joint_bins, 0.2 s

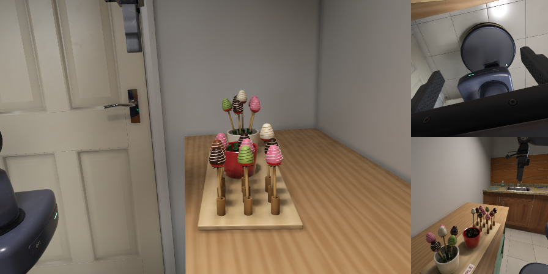R joints 5 6 75 0 99 -4, 404 -27 384, 0 0 -100, 0 -100 0, 110. Torso joints 526. Base. Camera 433 -657 371, 14 96 -26, 99 -16 -5

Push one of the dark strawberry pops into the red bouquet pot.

128 128 128 128 128 128 255 128 128 128 128
